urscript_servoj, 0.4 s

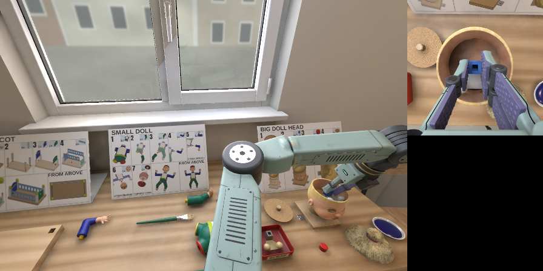R joints -14 103 83 87 98 102 -99, 780 -239 149, 32 17 -93, 47 -88 0, 17. Torso joints 566. Base. Head 20 28. Camera 242 31 574, 83 30 -47, 34 -94 0
servoj([-0.2485, 1.8005, 1.4421, 1.5169, 1.7157, 1.7783, -1.7283])
rq_move(219)
set_torso([0.566])
set_base([0.000, 0.000, 0.0000])
set_head([0.3507, 0.4887])

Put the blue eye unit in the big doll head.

servoj([-0.2524, 1.7869, 1.4546, 1.5297, 1.7263, 1.7649, -1.7380])
rq_move(255)
set_head([0.3489, 0.4884])
